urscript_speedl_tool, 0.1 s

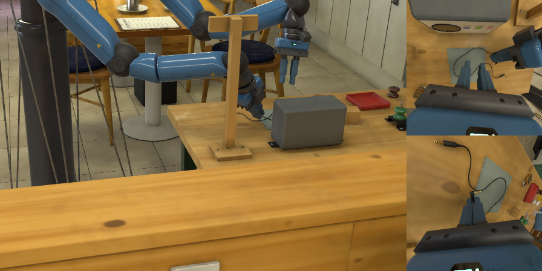R 192 753 1766, 38 83 41, 54 -56 63, 5. L 276 657 1802, -7 96 -28, -99 -10 -7, 20. Camera 1648, 2 43 90, 100 -4 0

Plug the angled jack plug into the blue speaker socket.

speedl(in_tool([-0.003, 0.038, 0.014, -0.75, -0.02, 1.07]), a=5) # right
rq_move(254) # right
speedl(in_tool([-0.039, 0.024, -0.004, 0.15, 0.35, -0.42]), a=5) # left
rq_move(201) # left
